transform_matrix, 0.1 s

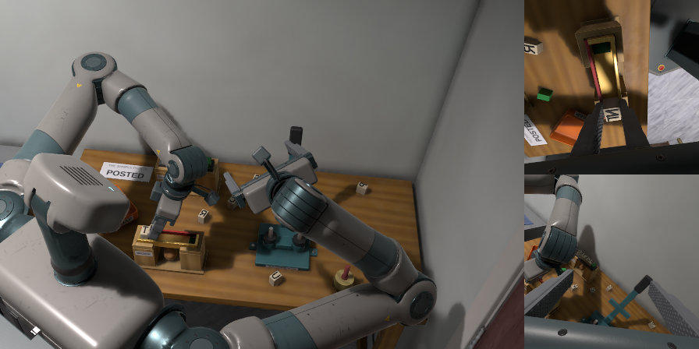R 461 -78 435, 55 67 -50, 84 -46 29, 128. L 366 152 128, -18 30 -94, -86 -51 0, 27. Base. Camera -225 -532 1290, 57 37 -73, 59 -81 5
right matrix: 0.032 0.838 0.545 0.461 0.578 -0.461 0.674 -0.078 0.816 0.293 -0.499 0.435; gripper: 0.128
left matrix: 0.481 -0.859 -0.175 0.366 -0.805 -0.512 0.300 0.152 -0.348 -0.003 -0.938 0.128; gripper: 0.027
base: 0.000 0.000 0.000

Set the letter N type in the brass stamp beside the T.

right matrix: 0.031 0.837 0.546 0.461 0.577 -0.461 0.674 -0.078 0.816 0.294 -0.498 0.435
left matrix: 0.480 -0.859 -0.177 0.365 -0.805 -0.512 0.299 0.153 -0.347 -0.001 -0.938 0.118; gripper: 0.021
